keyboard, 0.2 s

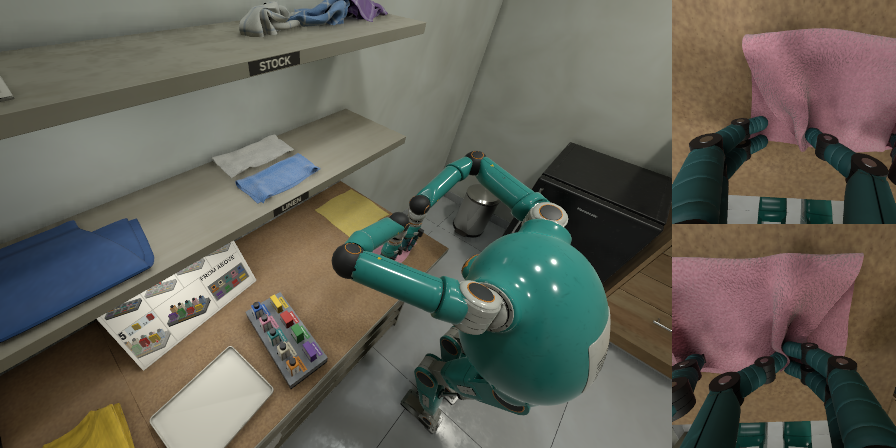R 335 928 821, 0 100 0, 69 0 72, 0, tips 0 -5 143, 12 7 145, -12 6 145. L 244 929 726, 0 100 0, 69 0 72, 40, tips 0 32 145, 12 -25 146, -12 -25 147. Base. Camera 949, 3 70 71, 100 -5 0

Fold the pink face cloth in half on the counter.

L> x21 thumb 0 -14 -3 index 0 8 -2 middle 0 8 -2
